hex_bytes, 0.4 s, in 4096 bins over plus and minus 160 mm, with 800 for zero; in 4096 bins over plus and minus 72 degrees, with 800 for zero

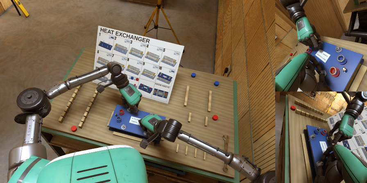R 70 837 386, 0 100 0, -55 0 84, 11, tips 17 29 106, 18 66 108, 6 44 71, -10 40 64, -21 39 57. L -6 834 506, 0 100 0, -76 0 65, 2, tips 18 -35 106, 18 -59 109, 6 -45 63, -10 -43 56, -22 -42 51. Base. Camera 907, 3 81 59, 100 -4 0

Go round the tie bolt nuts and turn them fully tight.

800800800800800800F777FE83F8008007B57FE80080180D80280080E7FB7FD80E800800800800800800FFF800800800800800800800800800800800800800800800800800800
